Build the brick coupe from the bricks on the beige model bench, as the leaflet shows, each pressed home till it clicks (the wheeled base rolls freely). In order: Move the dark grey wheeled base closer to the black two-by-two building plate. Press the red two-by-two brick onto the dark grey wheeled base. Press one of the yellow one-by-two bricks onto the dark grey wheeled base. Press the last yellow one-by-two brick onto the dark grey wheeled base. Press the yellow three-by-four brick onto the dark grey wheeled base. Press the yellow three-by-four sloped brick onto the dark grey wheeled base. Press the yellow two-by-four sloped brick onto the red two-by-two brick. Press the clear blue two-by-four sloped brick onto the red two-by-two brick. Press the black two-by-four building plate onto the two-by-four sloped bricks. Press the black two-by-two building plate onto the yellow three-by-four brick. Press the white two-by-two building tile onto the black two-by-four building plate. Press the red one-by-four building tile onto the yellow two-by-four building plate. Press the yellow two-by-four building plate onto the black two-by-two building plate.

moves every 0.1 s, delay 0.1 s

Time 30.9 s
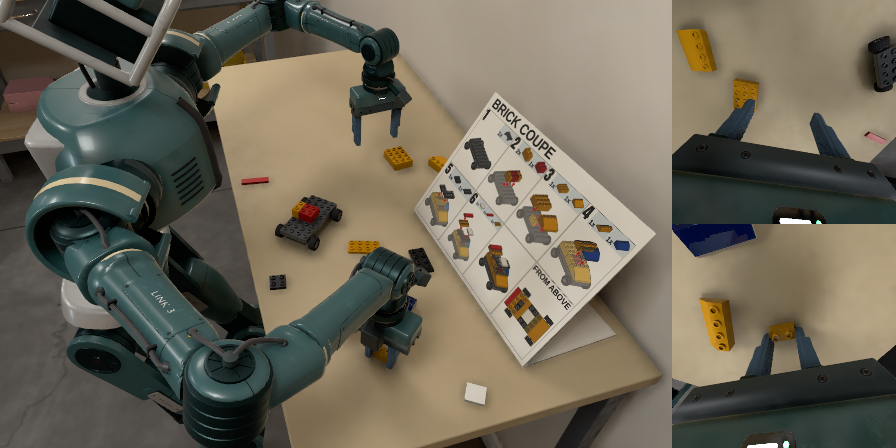C544 R522700380499600501584501447031e477626322 L526676506500600500406500466078e471621556

R495472516500491500500
R490471532500483501500
R487478545499475500500e520486521
R485486552500469500500e525488529
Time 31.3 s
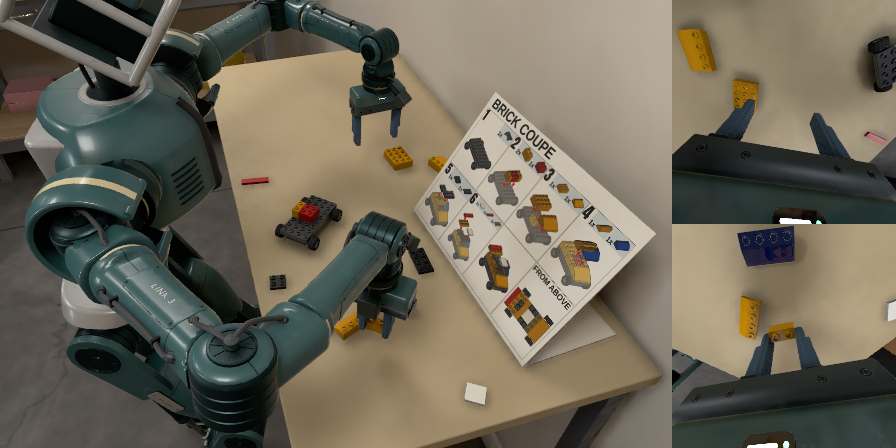C544 R519689389499600501593501462031e479622324 L526676506500600500406500466078e471621556

R484491555500465500500
R483493556500462500500
R483495556500461500500
R484495556500460500500
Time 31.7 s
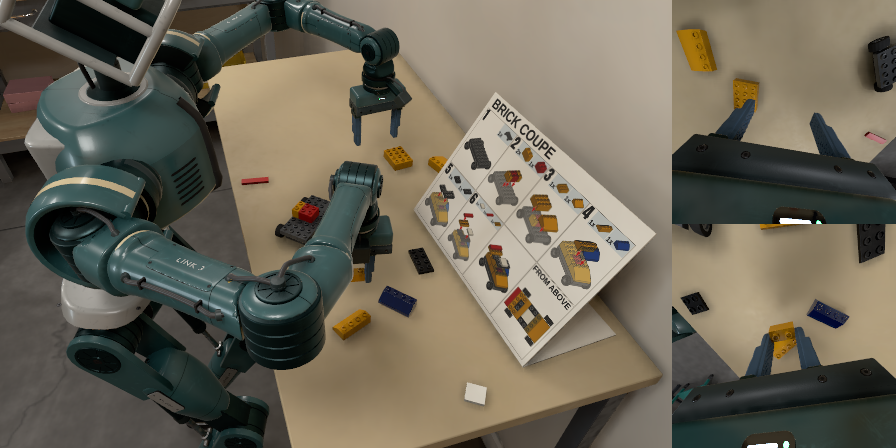C544 R512685410499600500600501509031e491618339 L526676506500600500406500466078e471621556

R483495555500461500500
R483494556500462500500
R483495555501466500500e513497551
R484496554501470500500
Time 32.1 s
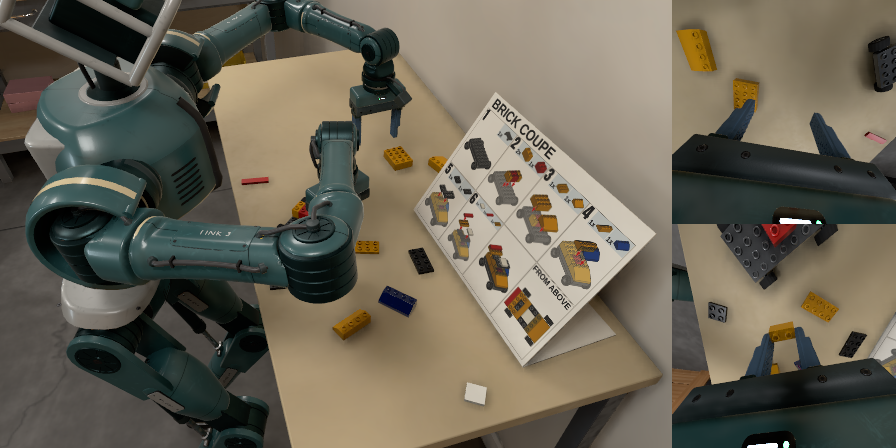C544 R503682437499600499573501569031e500617360 L526676506500600500406500466078e471621556

R486499546500477500500
R489502536500485500500
R494505521501493500500
R497507510
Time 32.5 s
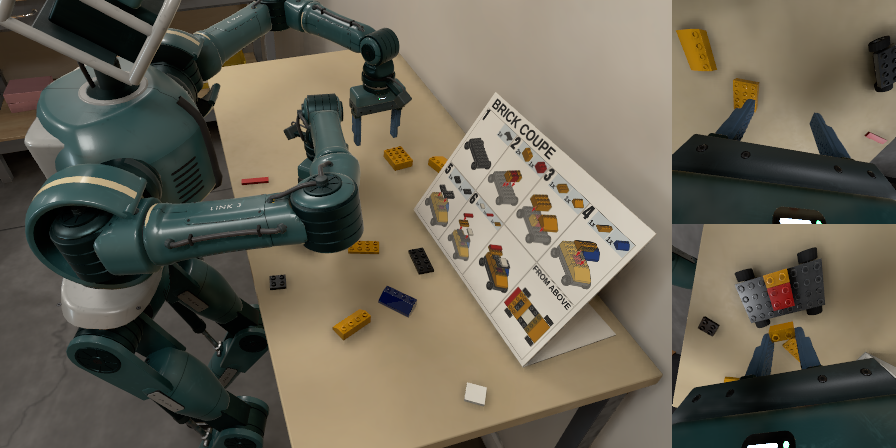C544 R497682455499600499548501587031e502617380 L526676506500600500406500466078e471621556

R499506503
hold
hold
hold
hold
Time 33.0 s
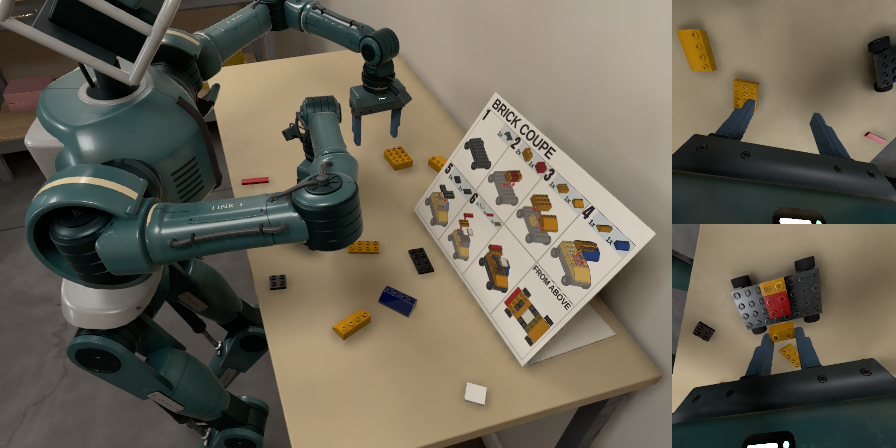C544 R497684457499600500548500588031e502619382 L526676506500600500406500466078e471621556

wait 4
R499502501500499500500
R498505502500498500500
R498508502
R499509501
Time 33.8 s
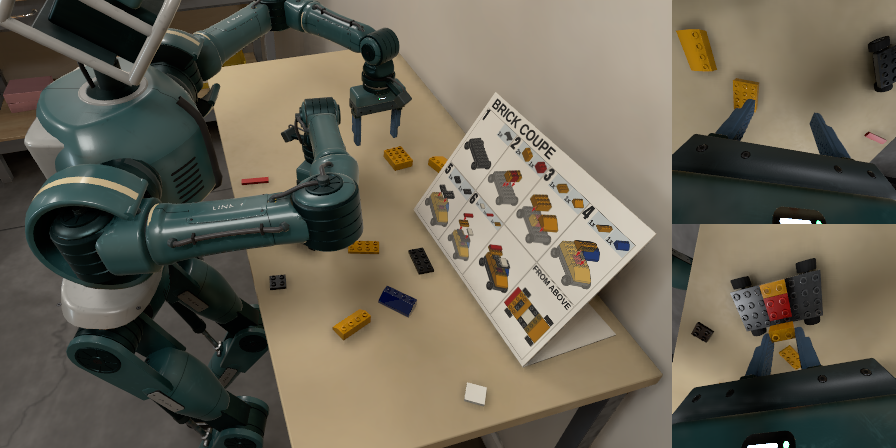C544 R496686457499600500547500589031e502619383 L526676506500600500406500466078e471621556

R499509500
R499507501
R499506501
R499505501
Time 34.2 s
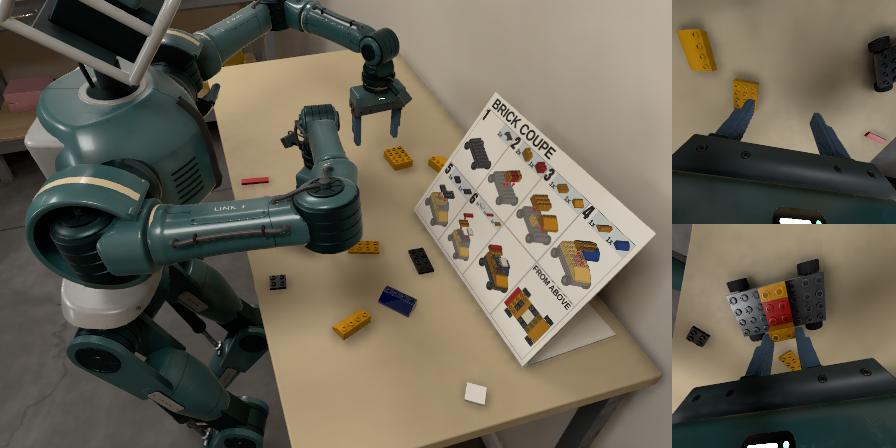C544 R496689458499600500547500589031e502621383 L526676506500600500406500466078e471621556

R499505500
R499504500
R499504501
R499504501
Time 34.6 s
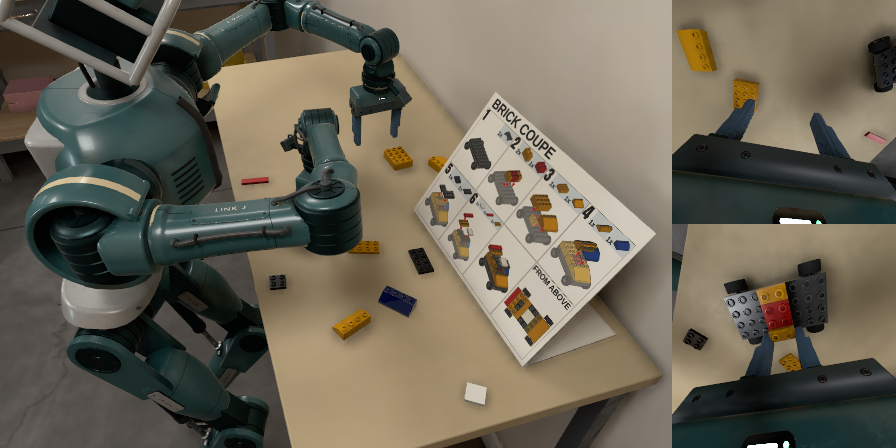C544 R495691458499600500547500588031e502622384 L526676506500600500406500466078e471621556

R500504500
R500504500
R500506500
R500506500
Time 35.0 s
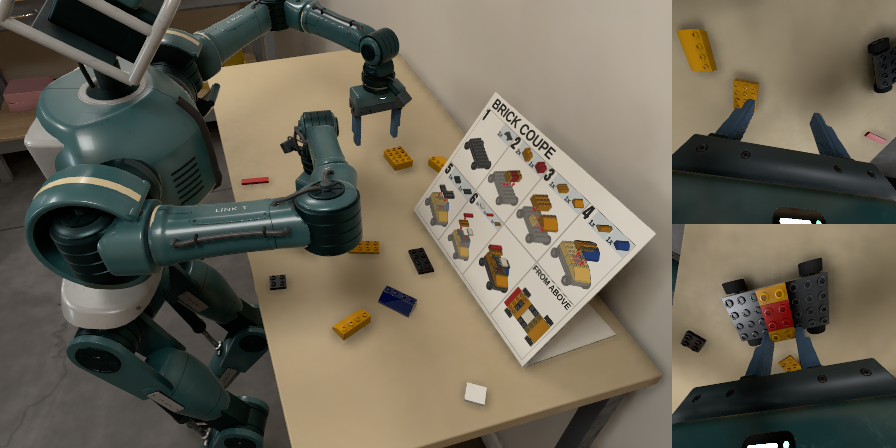C544 R495692458499600500547500589031e502623384 L526676506500600500406500466078e471621556

hold
hold
R500502499
R499500499500500500515
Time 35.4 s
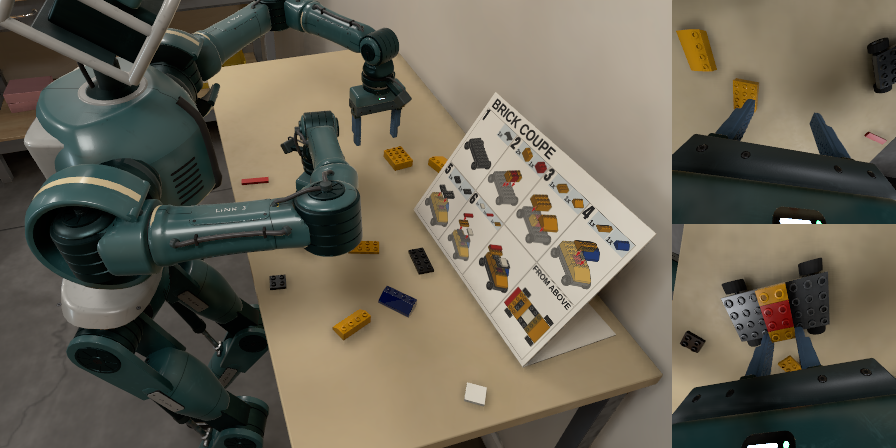C544 R495692458499600500547500589031e502623384 L526676506500600500406500466078e471621556

R500499500
hold
hold
hold
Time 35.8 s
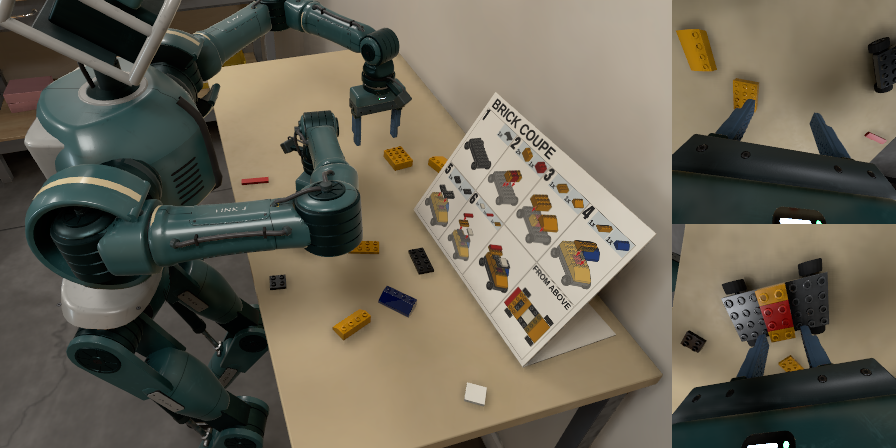C544 R495692458499600500547500589046e502623384 L526676506500600500406500466078e471621556

hold
R504494496500502500500 L505505504500489500508
R509489491500506500540 L510510509500478500500
R517491484500520500500 L512512511500469500500
R523496477500536500500 L512511511500462499500
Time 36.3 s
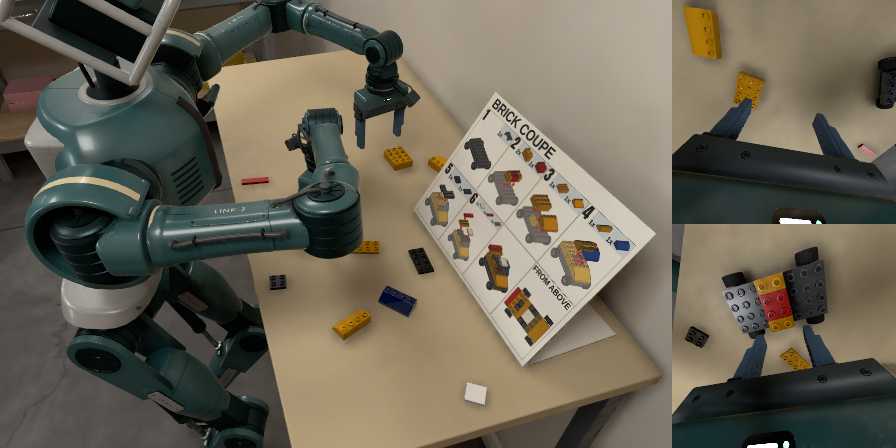C544 R497690456499600500550500587052e502622382 L528678508500600500413500451086e471622556

R523499475500543500500 L512511510500460499500e501500499
R518501476500544500500 L511510510499459500500
R513501477500544500500e497494478 L511509510499459500500
R510501477500544499500 L511510510500459499500
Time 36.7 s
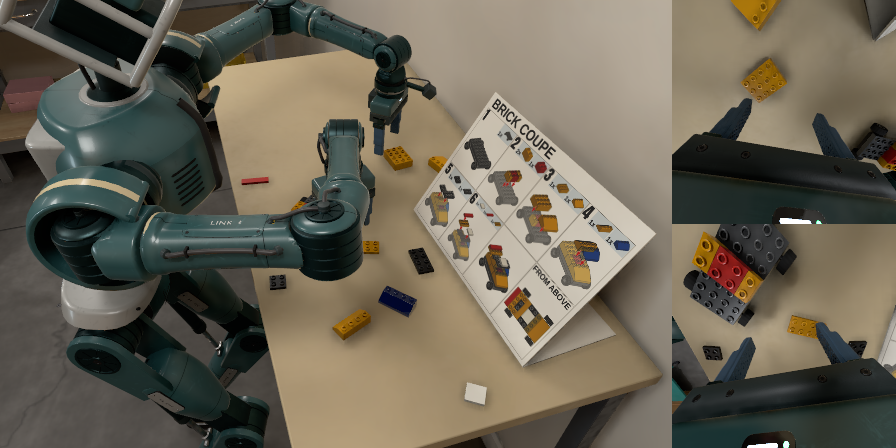C544 R507689445499600500594501535086e502621372 L533683513499600499463499407086e472623556

R508501477500544499500 L512512511500459499500
R505501477501543500500 L512512511500461500500
R504500478501544500500 L512511510500467500500
R502501478500544500500 L510509509500476499500
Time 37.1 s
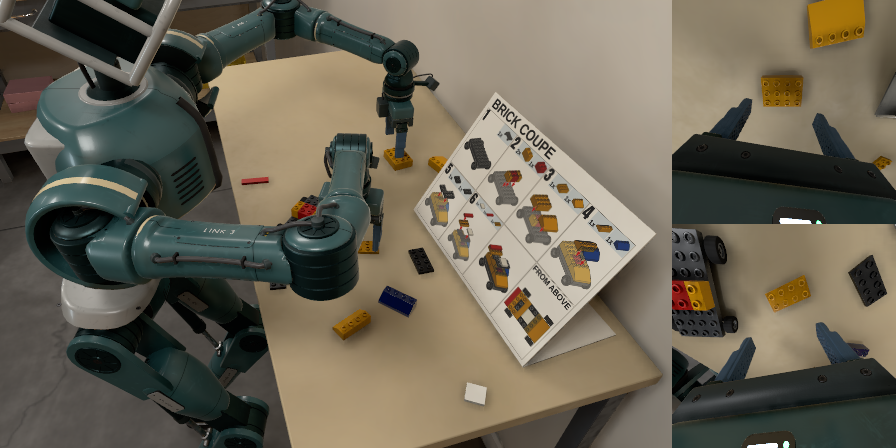C544 R510689436500600501597500478086e500619362 L538688517500600500516500401086e474625555

R501501478500545500500 L506506506500486499500
R501501478500545500500
R500501477500544500500e492494481 L500499500500500500500
R500500477500544500500
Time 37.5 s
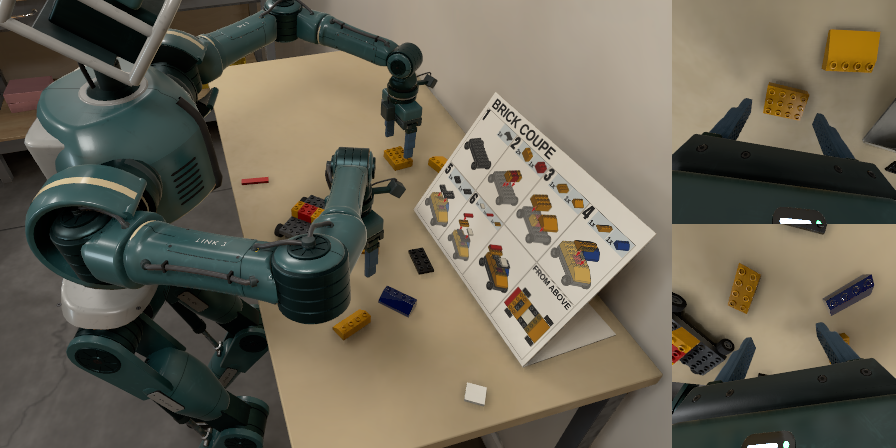C544 R511690425501600501555500417086e498619354 L541690520500600500539500408086e474626554

R499500477500544501500
R499501477500544501500 L500500500
R498501475500544500500
R499501473500544500500
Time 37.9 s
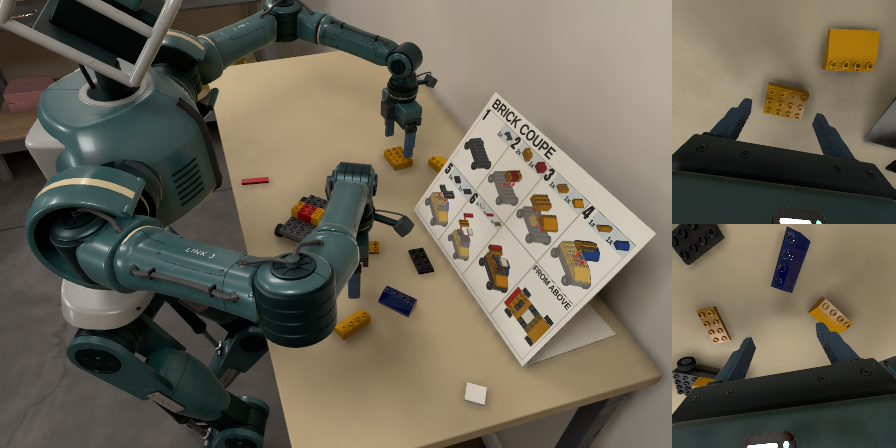C544 R511690415500600500491500400086e494617345 L541690520500600500538500408086e474627554

R498501471500543500500e485497476
R498501469500542500500e483498475
R499501473500534500500e484499478
R499501479500523500500
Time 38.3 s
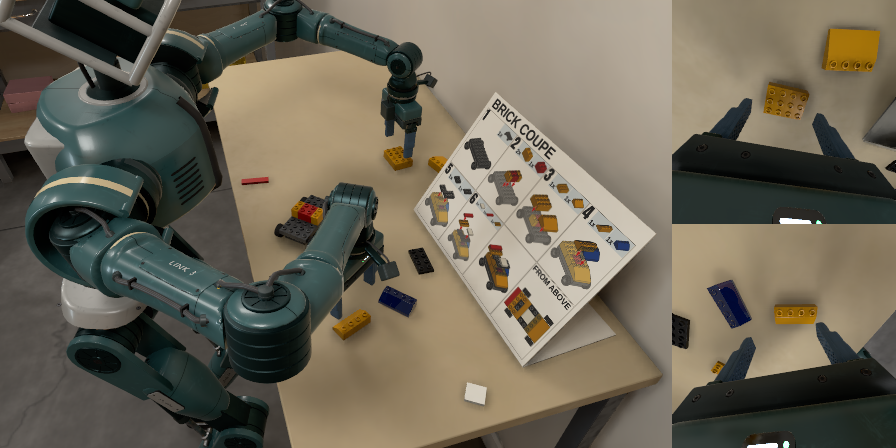C544 R511690404501600500438500421086e487617334 L541690520500600500538500408086e474626554

R499500488500512500500
hold
hold
hold
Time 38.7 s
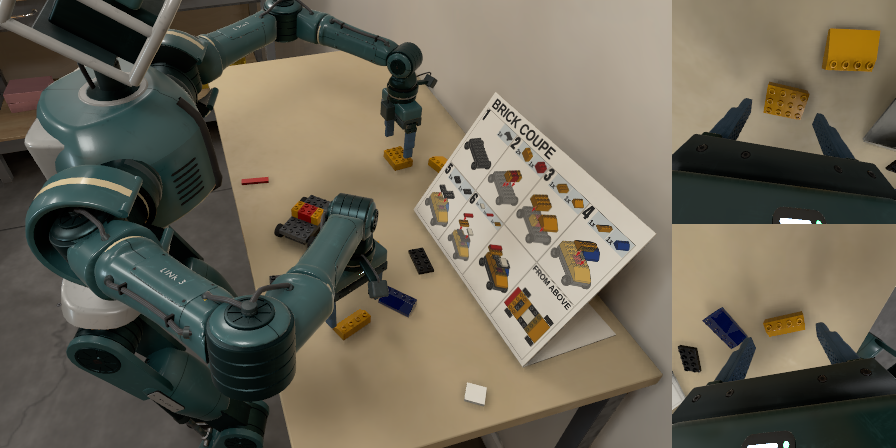C544 R510690398500600500422500437086e484617329 L541690520500600500538500408086e474626554

hold
L501507500
L501514500
L501519500e503504498
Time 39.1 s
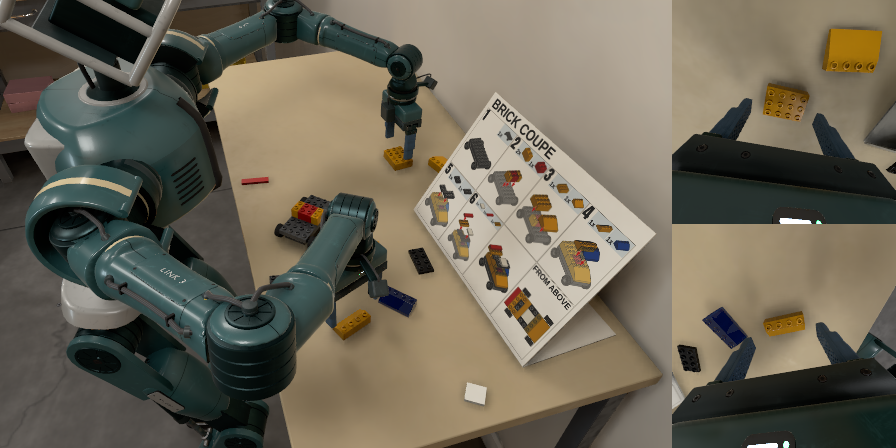C544 R510690398500600500423500437086e484617330 L541691520500600500538500408086e475627554

L501520499501500500468e505504496
L501516499
L501512500
hold
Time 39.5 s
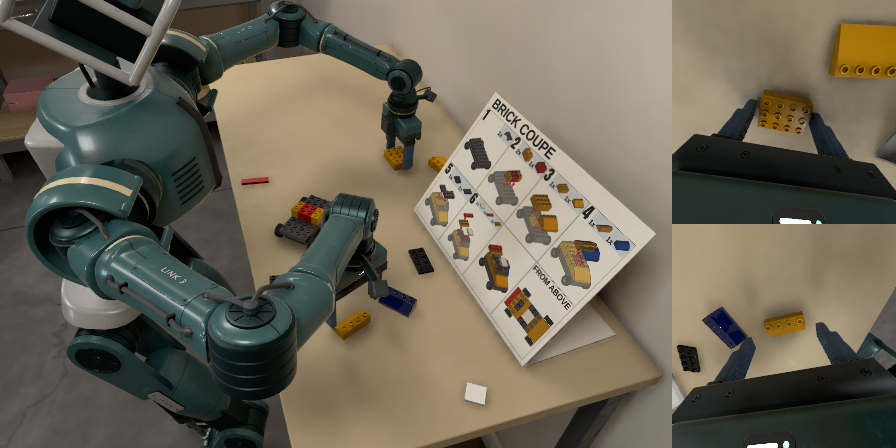C544 R510691398500600500423500437086e484617330 L541700519500600501538501408070e476629553

L500501500
hold
hold
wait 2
L496494495500501500500
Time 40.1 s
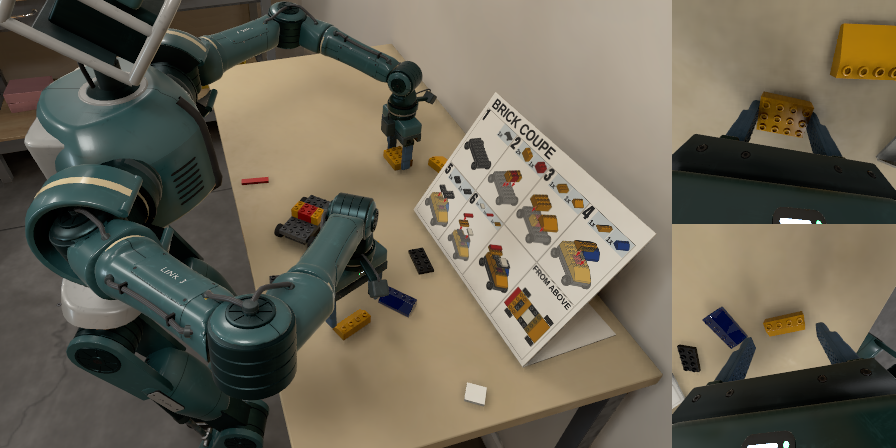C544 R510690398500600500423500437086e484617330 L541701520500600501538501408063e476629552

L490487488500504500500
R500500500 L480484477500515500500
L471485466500526501500
L466486460500536501500
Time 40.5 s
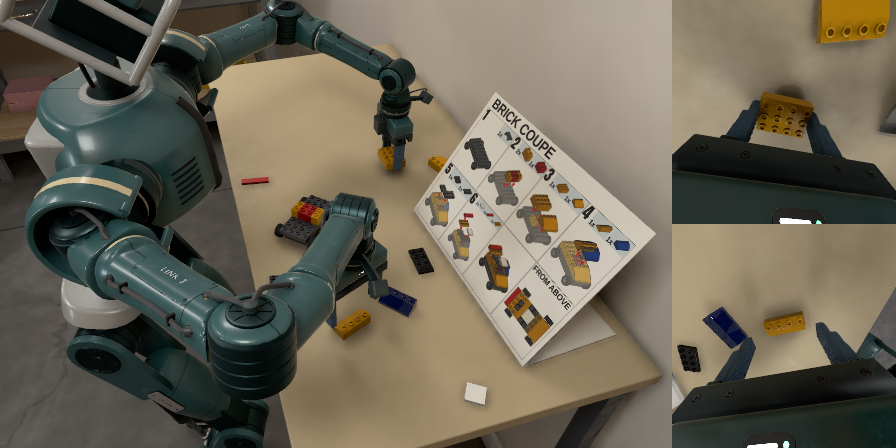C544 R510690398500600500423500437086e484617330 L537696514500600501529500404063e475628554

Re500500500 L464487459500542501500e500492500
L465489460500545501500e504492496
L467490461500546501500e507495494
L468490464500545501500e508496493
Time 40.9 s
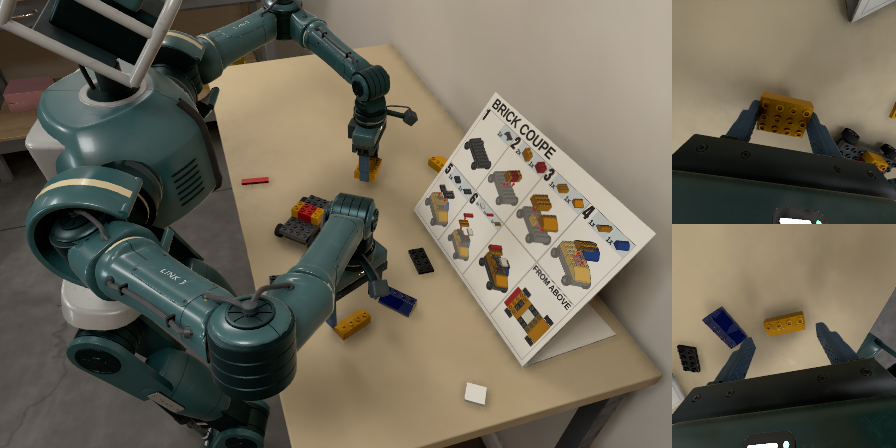C544 R510691398500600500423500437086e484617330 L520690494501600501461501408063e475625554

L469490464500546501500e511493490
L470491465500546501500
L469490464500546501500
L467490463500545501500
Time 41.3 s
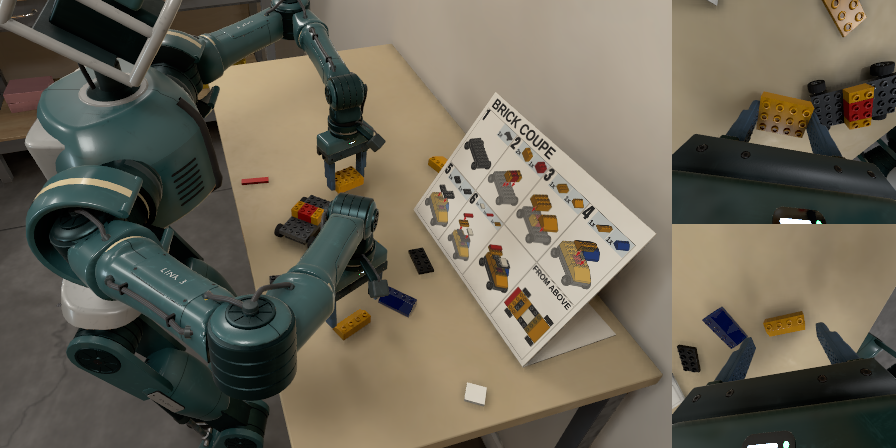C544 R510691398500600500423500437086e484617330 L507686479500600500411500455063e480623549

L466490461500545500500
L465490459500543500500e523490469
L464493458500540501500
L469500464500532501500
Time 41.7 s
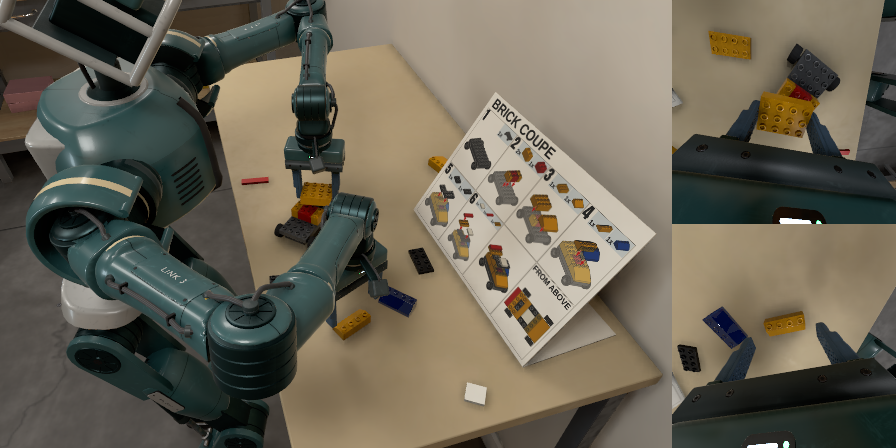C544 R510690398500600500423500436086e484617330 L492681461500600501402500521063e489620538

L476507473499522501500
L486511485499511500500
L496512495
L500507500500500500500
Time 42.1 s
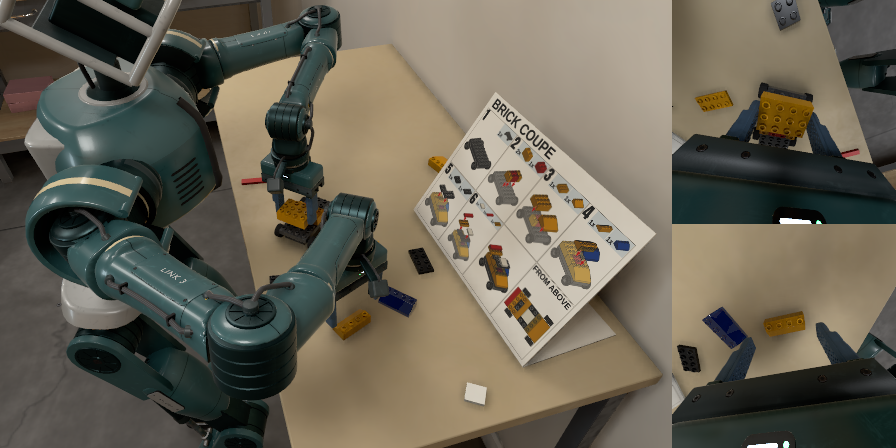C544 R510691398500600500423500437086e484617330 L483684451500600500412500547063e496621525

hold
hold
L500500500
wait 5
L500502501498501501500
L500504503497501502500
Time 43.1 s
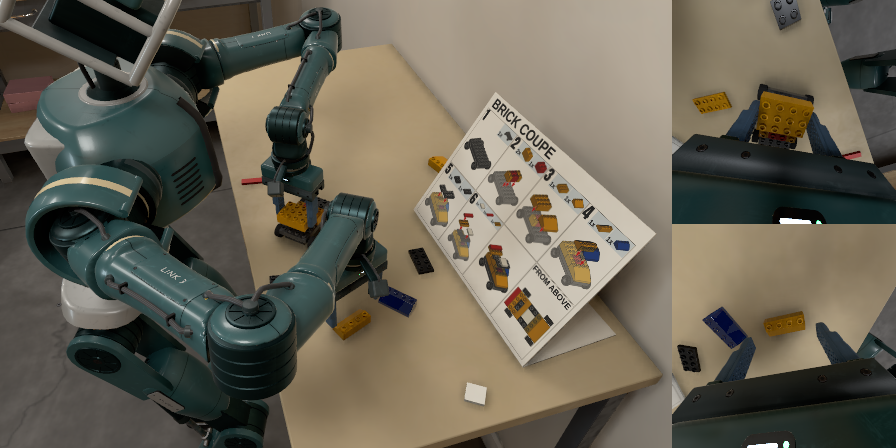C544 R510691398500600500423500437086e484617330 L483685451500600500412500547063e497622524

L500506503
L500508501
L501508501
L501507501
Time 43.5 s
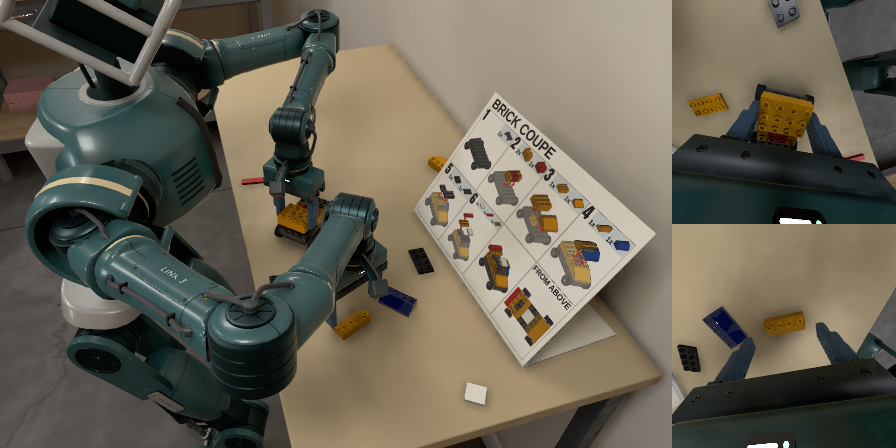C544 R510690398500600500423500437086e484617330 L483687452498600497412500548063e496624527

L501506501
L501505501
L501504501
L500504501
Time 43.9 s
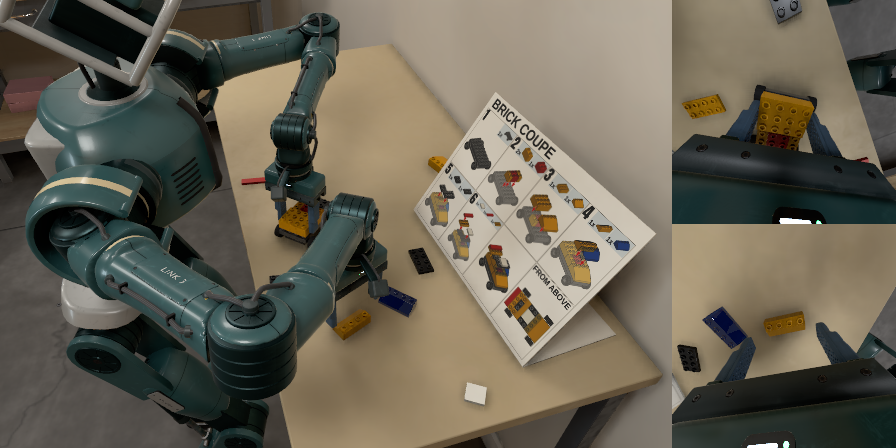C544 R510691398500600500423500437086e484617330 L484691452498600498412500548063e495626527

L500504501
L500505501
L500508501
L500510500
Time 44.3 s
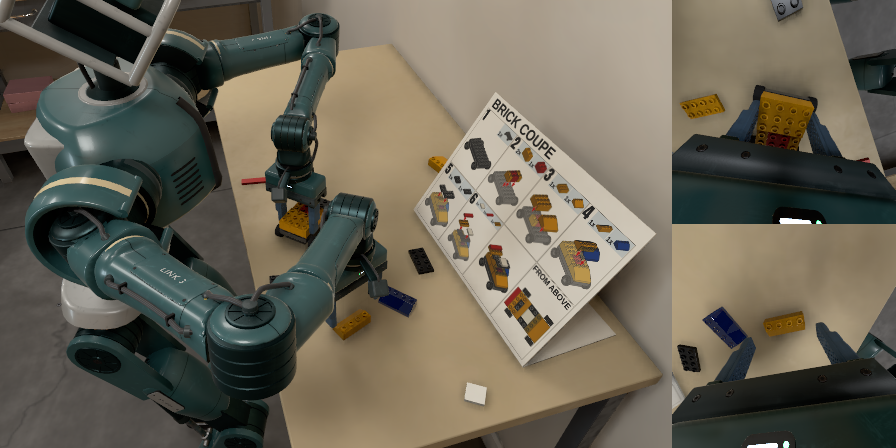C544 R510690398500600500423500437086e484617330 L484692453499600498412500548063e495626528

L500513500
L500516501
L500518501
L500518501
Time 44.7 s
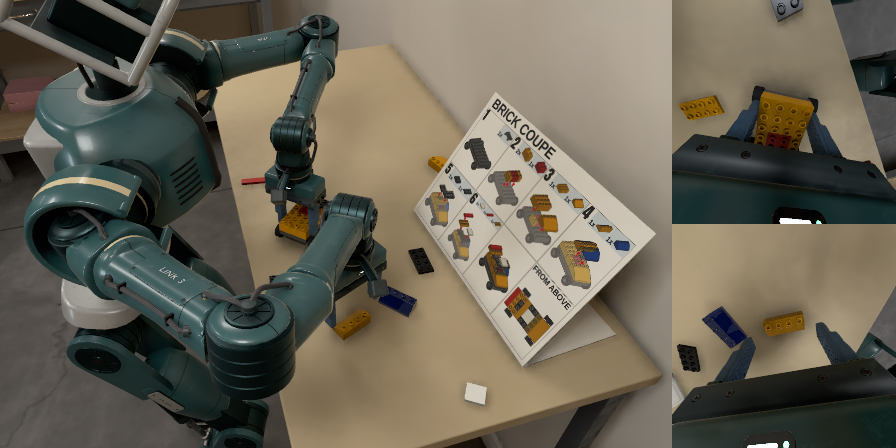C544 R510691398501600500423500437086e484617330 L484693453499600497412500548064e495627528

hold
hold
hold
hold
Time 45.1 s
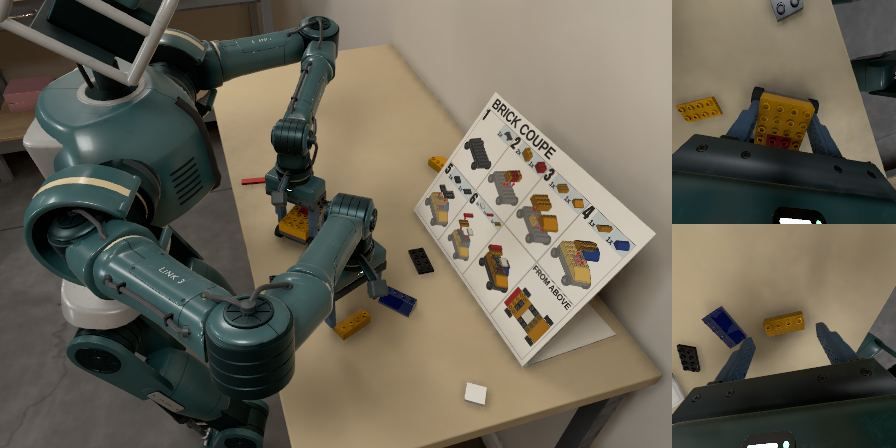C544 R510691398501600500423500437086e484617330 L484693452498600498412500548063e496628527

hold
L501507502
L501498502500500500515
L500497501e500493500
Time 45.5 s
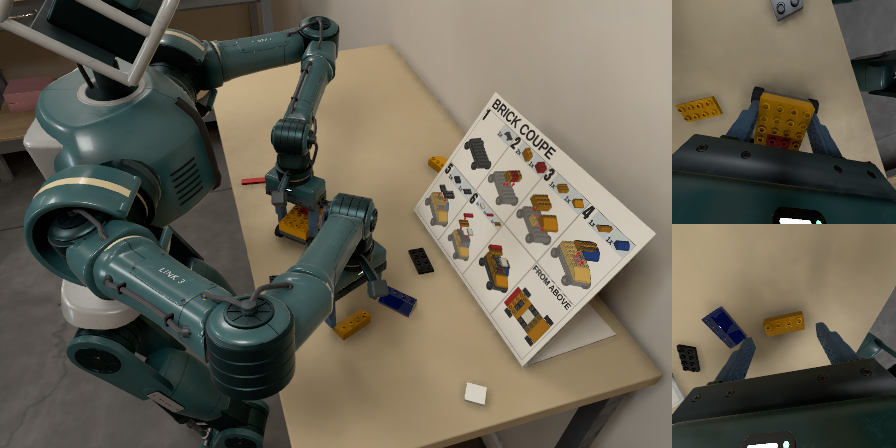C544 R510691398500600500423500437086e484617330 L484693453498600498412500548063e495628528

L499497499e501495499
Le500498500
hold
hold
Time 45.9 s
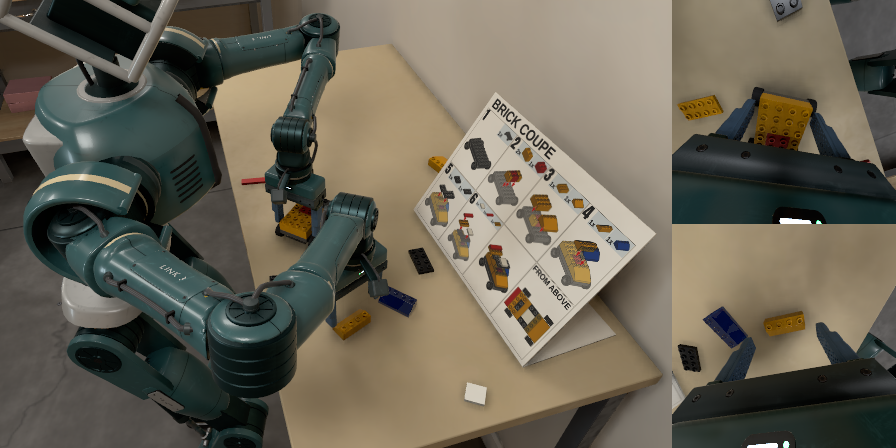C544 R510691398500600500423500437086e484616330 L484693453498600497412500548078e495626528

hold
hold
hold
L501491500
